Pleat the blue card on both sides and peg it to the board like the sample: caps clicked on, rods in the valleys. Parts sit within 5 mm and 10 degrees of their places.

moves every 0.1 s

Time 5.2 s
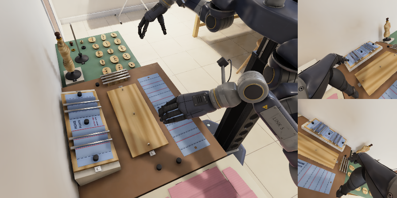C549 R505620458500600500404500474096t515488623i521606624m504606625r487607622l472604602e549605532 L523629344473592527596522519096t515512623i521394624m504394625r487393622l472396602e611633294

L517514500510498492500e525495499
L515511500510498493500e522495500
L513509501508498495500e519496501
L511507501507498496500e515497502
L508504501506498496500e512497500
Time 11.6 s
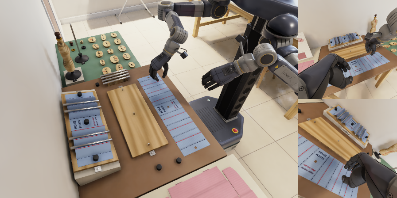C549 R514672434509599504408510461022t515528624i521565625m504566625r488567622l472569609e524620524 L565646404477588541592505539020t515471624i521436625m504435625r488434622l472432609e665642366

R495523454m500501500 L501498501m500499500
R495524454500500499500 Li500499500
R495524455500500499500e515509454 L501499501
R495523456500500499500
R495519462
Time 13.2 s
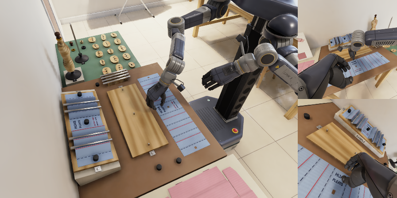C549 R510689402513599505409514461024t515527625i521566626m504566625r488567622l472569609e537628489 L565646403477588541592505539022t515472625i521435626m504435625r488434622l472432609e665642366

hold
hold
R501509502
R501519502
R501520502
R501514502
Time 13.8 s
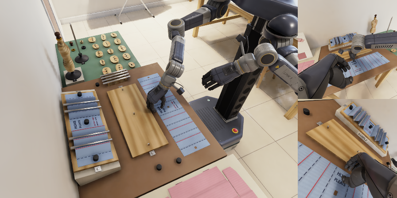C549 R510695403513599505409514461024t515527625i521566626m504566625r488567622l472569609e537632489 L565646403477588541592505539022t515472625i521435626m504435625r488434622l472432609e665642366

R501507501
R503502502
R512501507m500502501e496498505
R523501512
R529501514
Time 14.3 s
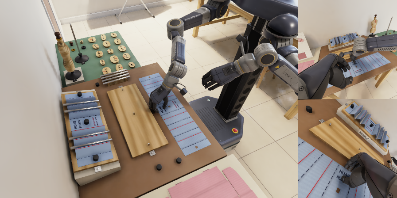C549 R515697405512599505409513461024t515527625i521566626m504567625r488567622l472569609e536632492 L565646403477588542592505539022t515472625i521435626m504435625r488434622l472432609e665642366

R531501514
R529501514i500500499
R525501513e497500505
R515501508
R506499504
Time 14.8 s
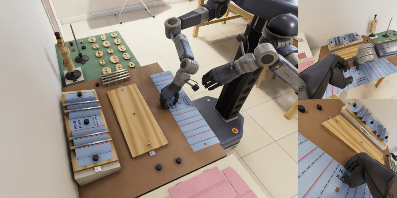C549 R528697410512599504409513461024t515527625i521566625m504567625r488567622l472569609e534632496 L565646403477588542592505539022t515472625i521435626m504435625r488434622l472432609e665642366

R502491502
R501483501
R500486501i500500501
hold
hold
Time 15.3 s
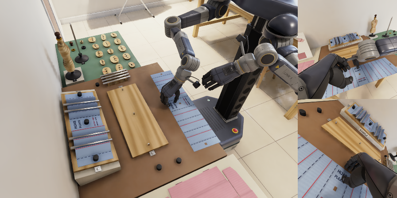C549 R529692410513599505409514461024t515527625i521567626m504567625r488567622l472569609e533631497 L565646403477588541592505539022t515472625i521435626m504435625r488434622l472432609e665642366

R500499501
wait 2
R511497505496499505500
R523495509492498510500e495498509
R530494512489498512500e495499510
R532493512487498513500e497501507
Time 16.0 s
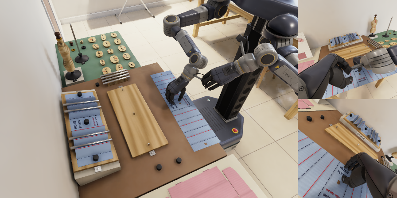C549 R536690413500600495409498458024t515527625i521566626m504567625r488567622l472569609e531630500 L565646403477588541592505539022t515472625i521435626m504435625r488434622l472432609e665642366

R533494512487497513500
R533494513487497513500
R533494513487498513500
R533494512487498513500e508506486
R533495511487497514500e510506482
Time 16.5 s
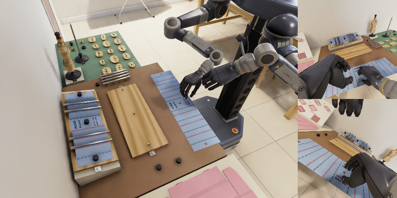C549 R554687418476592469416464459024t515527625i521566626m504567625r488567622l472569609e533633498 L565646403477588541592505539022t515472625i521435626m504435625r488434622l472432609e665642366

R531496511487497514500e513509480
R527500510487498513500e515512480
R521505509487498513500
R513511506487498514500
R505516503487497514500e514522493
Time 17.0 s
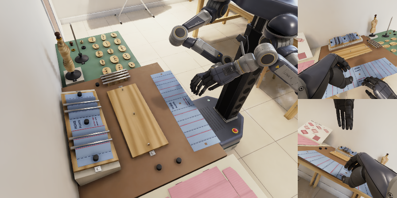C549 R566688422456572447432434468024t515527625i521566626m504567625r488567622l472569609e541641488 L565646403477588541592505539022t515472625i521435626m504435625r488434622l472432609e665642366

R499521501487497513500e511530504
R496524501487498513500e511535511
R495522500489498512500e511532512
R496518500491498509500e509525511
R498510501495499505500e505514507
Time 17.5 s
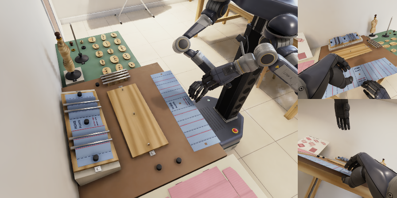C549 R564698421445547431450415482024t515527625i521566626m504567625r488567622l472569609e548657492 L565646403477588541592505539022t515472625i521435626m504435625r488434622l472432609e665642366

hold
hold
hold
hold
R491499497t500505500i500494500m500495500r500495500l500495500e495501508
R483500494e492502514
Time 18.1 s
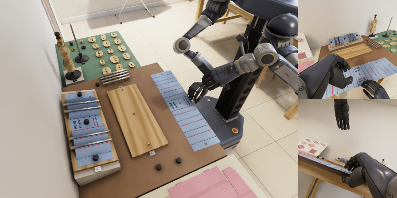C549 R562699420444546431451414483022t515528625i521565626m504566625r488566622l472568609e547659494 L565646403477588542592505539022t515472625i521435626m504435625r488434622l472432609e665642366

R484500495t500505500i500493500m500495500r500495500l500495500e493502513
R489500497t500505500i500493500m500495500r500495500l500495500e495502510
R494499499t500505500i500493500m500495500r500495500l500495500e497501506
Rt500505500i500493500m500495500r500494500l500495500
R501498501i500494499m500495500r500497500l500495500
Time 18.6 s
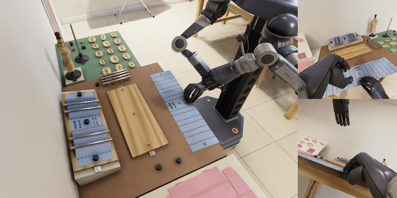C549 R556699419444546431451414483006t515535625i521554626m504557626r487558622l472559609e545659498 L565646403477588541592505539022t515472625i521435626m504435625r488434622l472432609e665642366

R501497501t500500499m500495500r500500499l500495500e499503505
R501495501501500500500t500502499m500499499r500498499l500494500e498504509
R500491501t502517494i499492497m500497498r500497499l501493500e496502510
R496480499503499497500t503531487i498485494m500494496r500497499e490497516
R492469498506498494500t505538480i498480490m501491495r501495498l501497499e484493524
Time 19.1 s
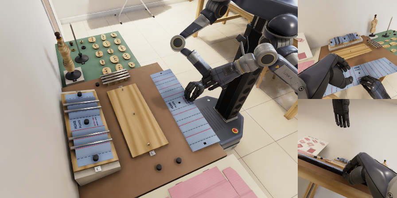C549 R556694418446549432450416480000t515538624i522550625m504554625r487555621l472551610e543660503 L565646403477588542592505539022t515472625i521435626m504435625r488434622l472432609e665642366

R487465497507498490500t504536481i497479489r501495498l501497499e481486524
R484466495508497487500i495479489r501497499e480478519
R482469494508497486500t504534482m500494497e481476517
R481474495507497485500i498477488r500499500l501498499e484478516
R481478495506498485500t504533482i498476487e487480514
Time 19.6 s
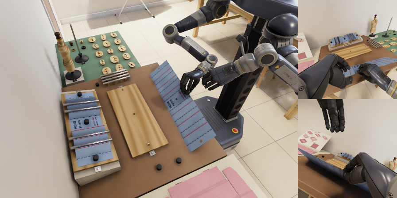C549 R547678415463569438433434466000t516541624i521551626m505552624r488552620l472549609e533649514 L565646403477588542592505539022t515472625i521435626m504435625r488434622l472432609e665642366

R482481495506499485500e490482512
R483483495505500484500e492484509
R484485495505500484500
R486485496506500484500
R489482498505500484500t504532483m500495498r500498499
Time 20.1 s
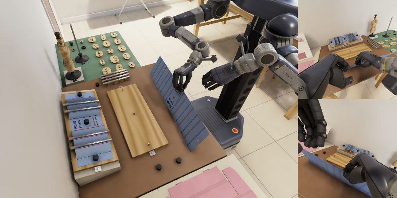C549 R539669412487583446417461459000t516541623i521551626m505552624r488552620l472549609e528641519 L565646403477588541592505539022t515472625i521435626m504435625r488434622l472432609e665642366

R493477499505500484500e494479502
R495473500505500484500e494476500
R499473500504500486500
R501478501504500490500i497474486
R501488501502499495500
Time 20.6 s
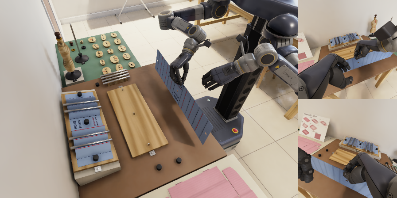C549 R537656412510588453410488457000t516541623i521551626m504552624r488551620l472549609e526630519 L565646403477588541592505539022t515472625i521435626m504435625r488434622l472432609e665642366

hold
R500499502
hold
hold
Rt503531483m500496498
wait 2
B503504500
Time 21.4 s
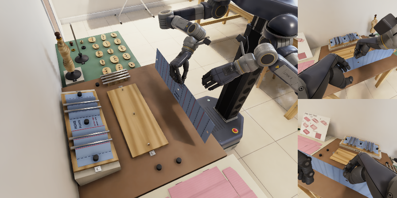C549 R537655412512588453411489457000t516541623i522551626m504552624r488551620l472549609e526630519 L565646403477588541592505539022t515472625i521435626m504435625r488434622l472432609e665642366

B509513500
B517526499
B524537499
Rt502531484i497473486m500497499r500498499l500499500 B528544499
B529545499
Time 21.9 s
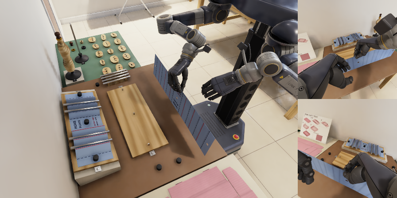C549 R533655394512588453410489457000t516541623i521551626m504552624r488551620l472549609e523630501 L562646385477588541592505539022t515472625i521435626m504435625r488434622l472432609e661642348

B527540498
B521531499
B512519500
hold
hold
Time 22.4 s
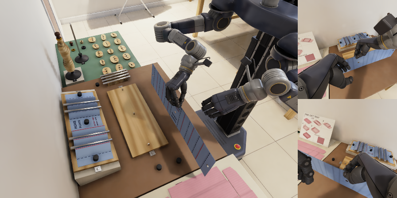C549 R530655376512588454410489457000t515541623i521551626m504552624r488551620l472549609e519630485 L558646368478588542592505538022t515472625i521435626m504434625r488434622l472432609e657642331

hold
Rt502530484i498473485l501498499
hold
hold
hold
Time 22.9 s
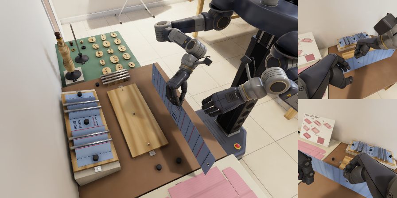C549 R530655377512588454410489457000t515541623i521551626m504551624r488551620l472548609e520630485 L558646369478588542592505538022t515472625i521435626m504434625r488434622l472432609e658642332

R501499503
hold
hold
R502499518500499500500 L495501509500501500500
R505499537i498472484m501498499 L489502518500502501500
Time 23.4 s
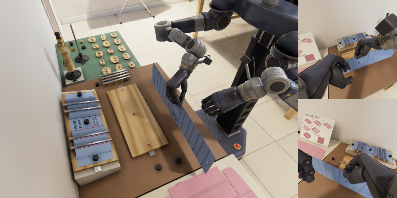C549 R531655380512588454411489457000t515541623i521551626m504551624r488551620l472548609e519631487 L558646370478588542592505538022t515472625i521435626m504434625r488434622l472432609e656642331

R505499549500498500500e499505545 L485502526499503502500
R506500553e502505551 L483502529499504502500
R506501553500498500500e507506554 L481503529499504501500
R506504548500497499500e512507553 L481504529499504501500
R504512534501498499500e513511537 L482505529499504502500
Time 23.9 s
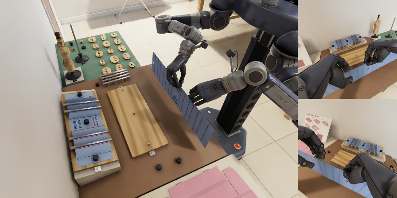C549 R534656407514587453412489453000t515541623i521551626m505552624r488550620l472548609e522635515 L548648385479588542595508531022t515472625i521435626m504434625r488434622l472432609e640640327

R503519518e511515520 L483507526499503502500
R502523506e508516510 L488514518500502502500
R501521501e506513506 L494521510500501501500
R501512500t501530485m500499500r501498499l502499500e503507503 L499521505
R502503501e501502501 L501516502
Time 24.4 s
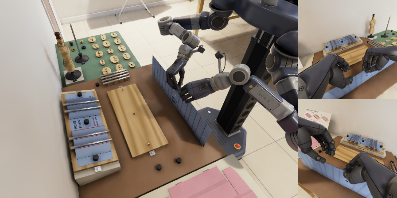C549 R534666412514588454412490453000t515541623i521551626m505552624r488551620l472549609e527642521 L542657394478588542596510527022t515472625i521435626m504434625r488434622l472432609e631644328

R501500501 L502509501
hold
hold
hold
hold
L502506500500499500500t500495500i500506500m500504500r500505500l500505500
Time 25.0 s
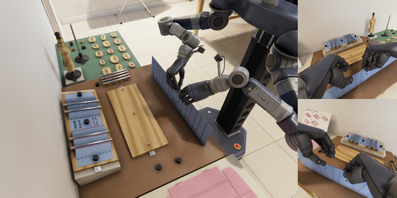C549 R534666412514588454412490453000t515541624i521551626m505552625r488551620l472549610e527642521 L542659394478588542596510527022t515472625i521435626m504434625r488434622l472432609e632646328

L504513501500497500500
L504516501500497500500t500495500i500506500m500504500r500505500l500505500
L502515501t500495500i500506500m500504500r500505500l500505500
L501510501500499500500t500495500i500506500m500504500r500505500l500505500
L501505500t500495500i500507500m500505501r500506500l500505500
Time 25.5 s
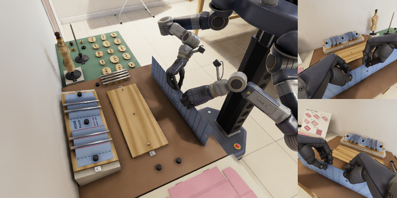C549 R534666412514588454412490453000t515541624i521551626m505552625r488551620l472549610e527642521 L543667394477588542594510531007t515464625i521444626m504441625r488442622l472440609e636651331

Lt500495499i500506499m500505500r500506500l500505500
Lt500495500i500504499m500505500r500506500l500505500
Lt500499500l501505500
R501500501500499500500t502529485i497472483r500499499l502497499 L500499501t501486495i499510497m500503499r500505500l501506500
R500500500500494500500 L499500500t503473487i498517493m500505496
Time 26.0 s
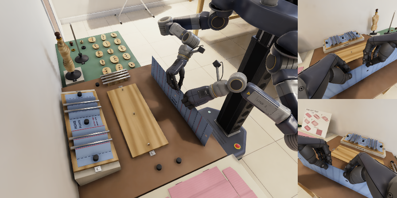C549 R534666412515588454413490452000t515540624i521551626m505552625r488551620l472549610e527642522 L543667394477588542594510531000t515460625i521447626m504447625r487450622l472448609e636652331

R499500499500488500500 L497500499t505465480i498523489m500508495r501506497
R499500500500486500500 L496499499r502508496e496497498
R500500500500487500500 L494499498t505466481i501523489e496496497
R501500500500489500500t501528486i496471483m500499500r500501501l501499499 L492499498r501506497e493497498
R502500499499491500500e500491505 L490499499t505465481
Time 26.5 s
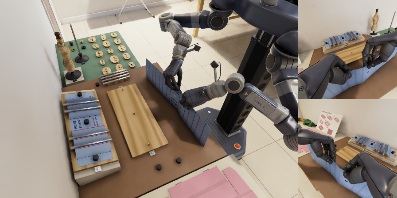C549 R534667412524588459425490434000t516541623i521552626m505552625r488550619l473547609e528638527 L540667393477588542595510531000t515459624i521449626m503449624r488450622l473451609e634650330

R502500500499496501500 L488500502500500500500i498521490
R503499501499502501500 L487500505501500499500
R504499501499506501500 L488499508
R505500500498508502500 L491499510501500499500
R504500500498509502500 L493499511501500498500
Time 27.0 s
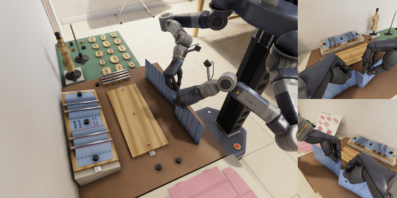C549 R534667412520588456423487438000t515541623i521551626m505552625r488551620l472548609e528639527 L534667395479588542595508530000t515459624i521449626m503448624r487450622l473451609e625650331

R504499500498509502500 L495499513501500497500
R503499500499509502500 L497500513502500497500
R503500499499509502500 L499500513
R502499499498508502500 L501500513501500499500
R502499500499507501500 L503499512
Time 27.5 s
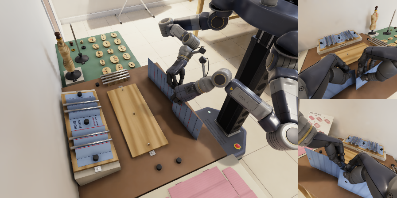C549 R534667412510587452414483452000t515541624i521551626m505552625r488551620l472548609e528645523 L532668401482588544595504531000t515459624i521449626m503448624r487451622l473451609e618649332

R501499500500505501500 L503499509e494497500
R501499500499503501500 L503500507
R501500500499502500500 L503500505500501499500i497523489m501507497r502507497
R501500500500502500500 L503500503
R501499499500501499500t501528487i497473485r500499500 L501499495500501501500
